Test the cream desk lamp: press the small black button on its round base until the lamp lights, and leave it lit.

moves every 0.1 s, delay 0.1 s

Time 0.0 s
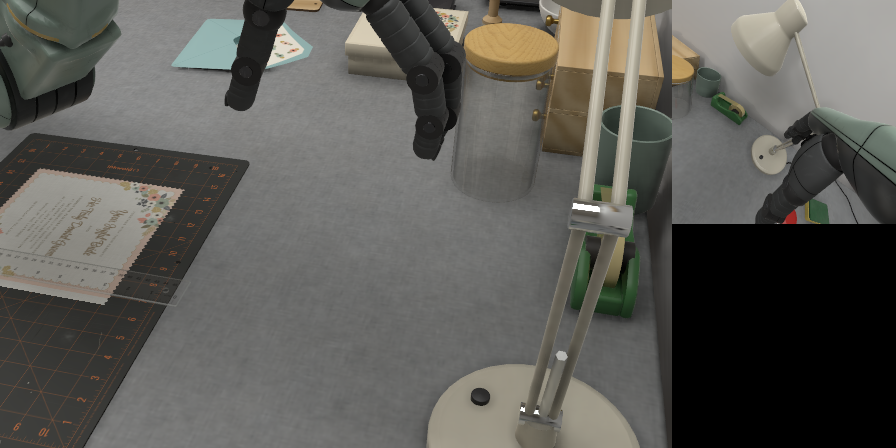C538 R500565371500600500597500475115t519487648i527625649m505626650r484626645e431576409

hold
Rt508504502i500504499m500501500
Rt544531501i502518492m500511498r500505499
Rt569567485i505534480m500527495r498514495
Rt561597460i506540471m500541486r496535482
Rt513603444i505528476m501543476r495535480
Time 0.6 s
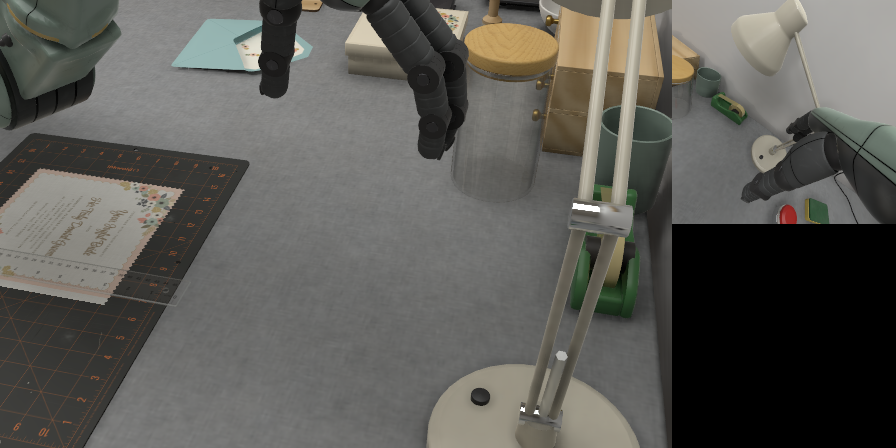C538 R500565371500600500597500475087t590549634i532655633m505654645r482643639e431576409

Rt479575455m501524484r496529479
Rt477536479i501506493m501512489r498511491
Rt489509495i499502498m500504496r499503497
Rt497490508i492476519m499473517r500486511
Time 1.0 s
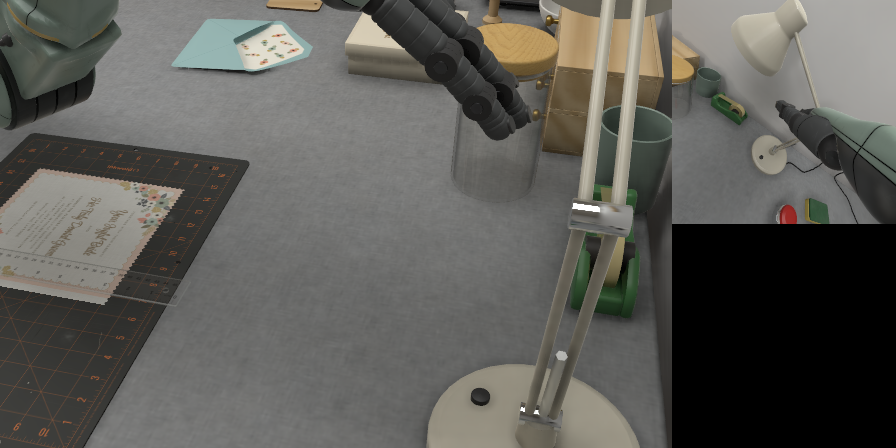C538 R500565371500600500597500475033t574621591i534667622m506679627r478670621e431576409

Rt491474514i488434532m499415521r502440524
Rt479458513i490409526m501381482r507393497
Rt464449500i498419508m503408446r508399451
Rt467457494i502453496m502459449r505442440
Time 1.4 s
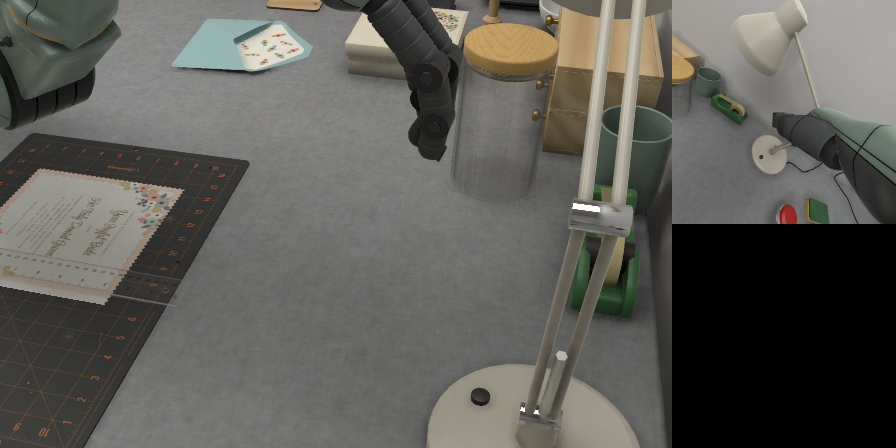C538 R500565371500600500597500475000t551581606i521578653m506560617r485562621e431576409

Rt477473491i502480496
Rt489489494m501498492
Rt496497497i500495498m500500495r500500494
R503506500499501498500t498499499i500498499r500501496
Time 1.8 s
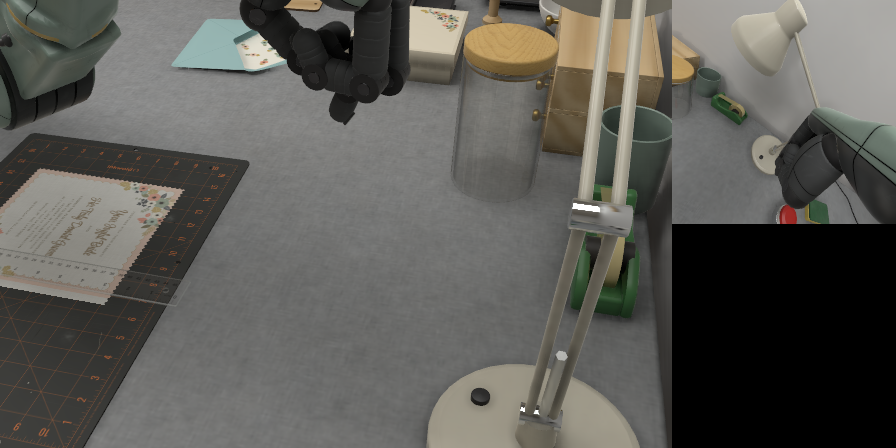C538 R500565371500600500597500475000t529554598i523559649m508552592r486548584e431576409

R507516500498503495500m500500499
R511528499496506491500t499500499i500499500
R515536498495507488500i500498500
R518542497494508486500i500499500
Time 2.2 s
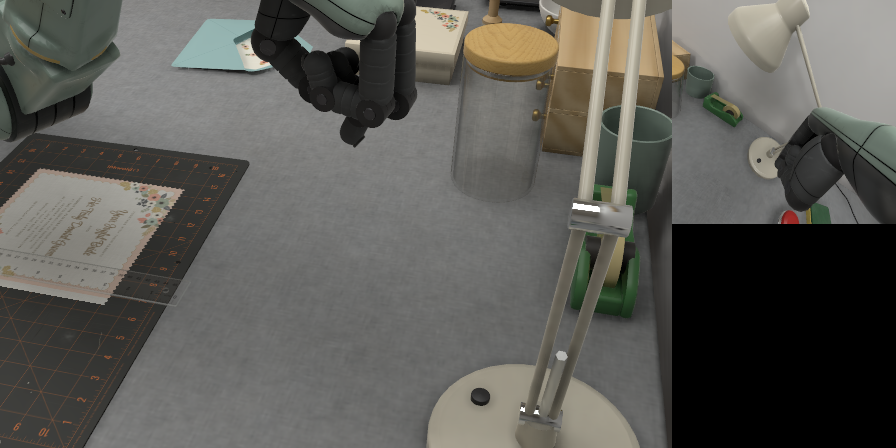C538 R505576370512599494594487468000t527553597i523557649m508552590r486549580e425587416

R520544496493509485500i500501500
R520544495493509484500i500501500
R519542493493509485500
R519541493493508486500
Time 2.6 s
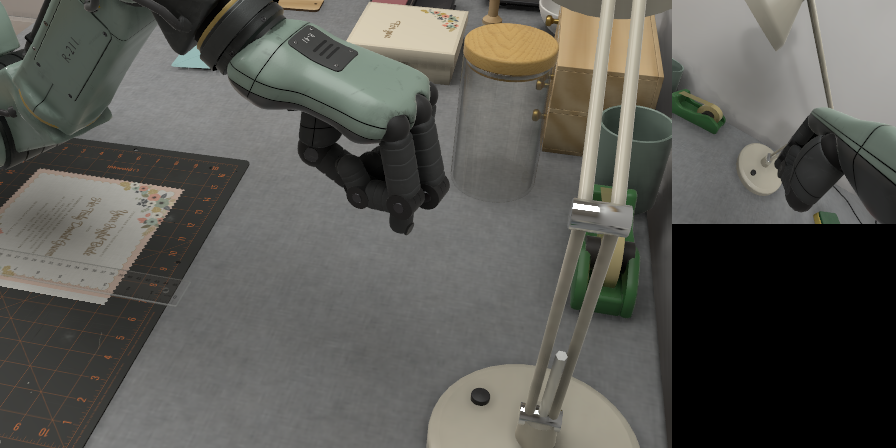C538 R514595367531593482584464459000t527553597i523557649m508552590r486549580e414601430

R519539492493508486500i500502501
R517534492494507487500
R513526494495505490500i500501500
R509518495497504493500
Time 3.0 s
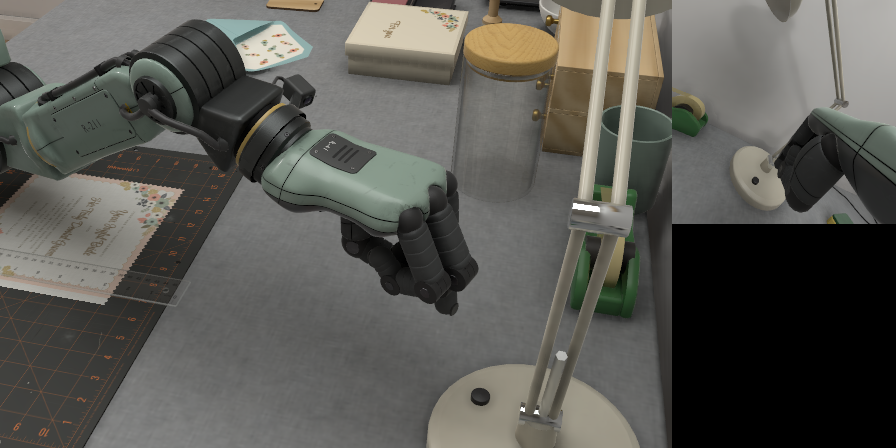C538 R522609363544585471572447455000t527553597i524558649m508552590r486549580e408607437

R506511497498502496500
R503506498i499502501
R502503499
hold
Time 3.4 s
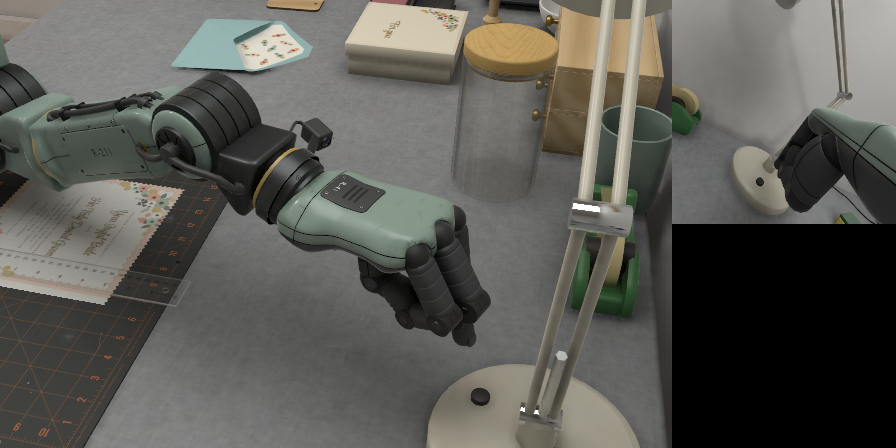C538 R524612362546583469569444454000t527553597i523557649m508552590r486549580e408607438

Ri500501500
hold
hold
R504505497
R508510495
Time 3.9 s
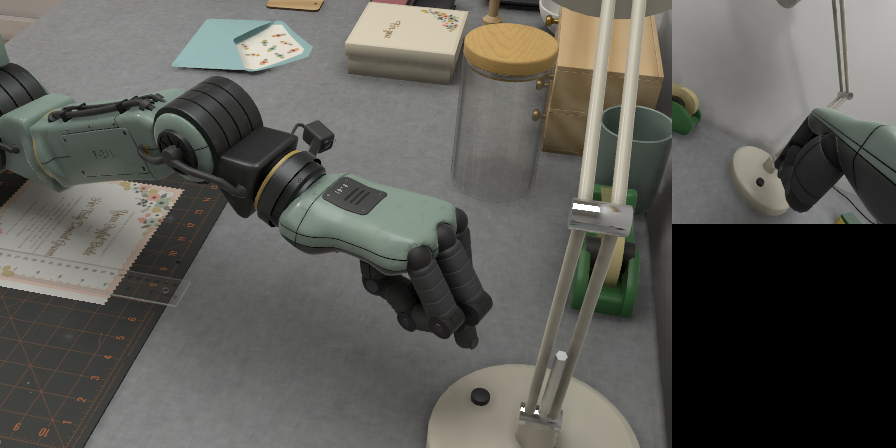C538 R525613362547583469569444454000t527553597i523557649m508552590r486549580e408607438

R509514495
R508516496
R505515497
R502514498
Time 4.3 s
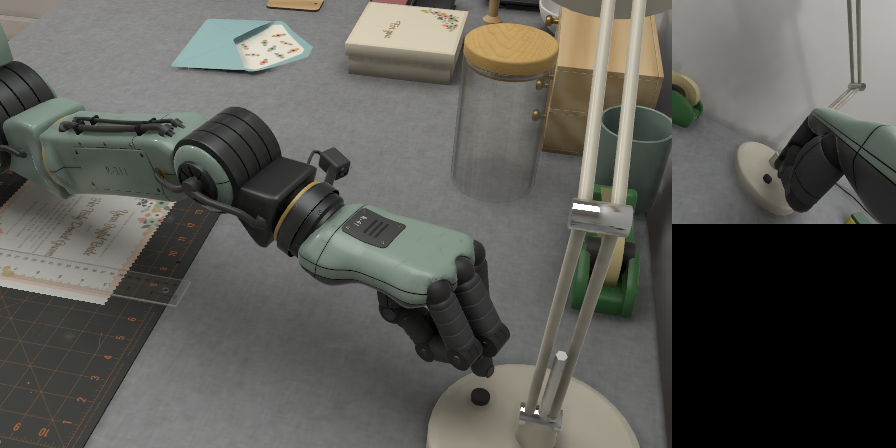C538 R528621359546583469569444454000t527553597i523557649m508552590r486549580e410606437

R500512499
R499510500
R500508500
R500507500
